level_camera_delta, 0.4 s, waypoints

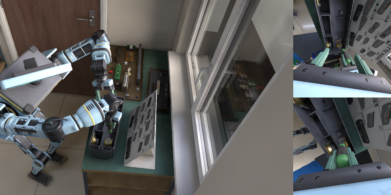R -50 1248 865, -1 100 -2, 95 0 -31, 29. L -89 1173 993, 24 88 -42, 90 -36 -24, 80. Base. Camera 1461, 10 75 66, 99 -13 0

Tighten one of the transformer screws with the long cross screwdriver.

R497502495501605497471 L500500500 B500500500
